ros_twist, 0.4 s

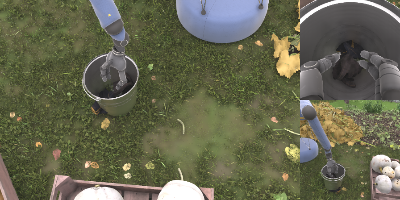R 343 -820 201, 17 -37 -91, -91 -41 0, 60, tips 0 -42 177, 15 40 178, -15 41 178. Camera 1311 -914 1680, -47 13 -87, 38 92 -6

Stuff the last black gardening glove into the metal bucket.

twist: {linear: {x: -0.030, y: 0.062, z: 0.221}, angular: {x: -0.30, y: -0.14, z: 0.00}}
gripper: {position: 0.077}
thumb: {thumb_x: 0.000, thumb_y: -0.030, thumb_z: 0.000}
index: {index_x: 0.000, index_y: 0.029, index_z: 0.000}
middle: {middle_x: 0.000, middle_y: 0.030, middle_z: 0.000}
